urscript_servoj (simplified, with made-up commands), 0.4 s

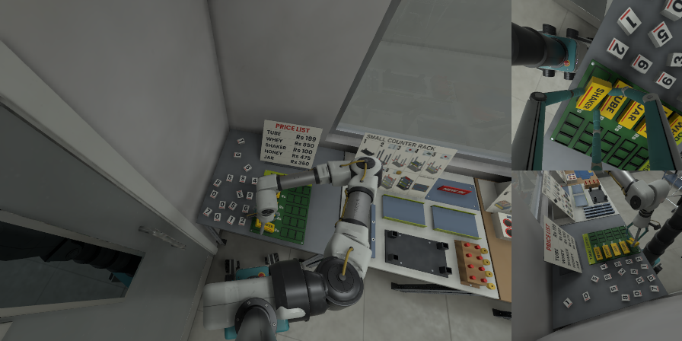R joints 80 39 -109 122 -111 74 -71, 311 -84 66, 0 0 -100, 93 -36 0, 50, tips 0 -33 199, 26 16 199, -25 14 199. Torso joints 449. Base. Camera 43 -13 1154, 45 -5 -89, -12 -99 0
servoj([1.3935, 0.6786, -1.9026, 2.1359, -1.9456, 1.2845, -1.2391])
rq_move(183)
set_thumb([0.000, -0.033, 0.199])
set_index([0.026, 0.016, 0.199])
set_middle([-0.025, 0.014, 0.199])
set_torso([0.449])
set_base([0.000, 0.000, 0.0000])

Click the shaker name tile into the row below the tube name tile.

servoj([1.4316, 1.0142, -1.9800, 2.2850, -1.9975, 1.2372, -1.4144])
rq_move(182)
set_thumb([0.000, -0.032, 0.199])
set_index([0.028, 0.016, 0.199])
set_middle([-0.028, 0.016, 0.200])
set_base([0.000, 0.000, 0.0002])
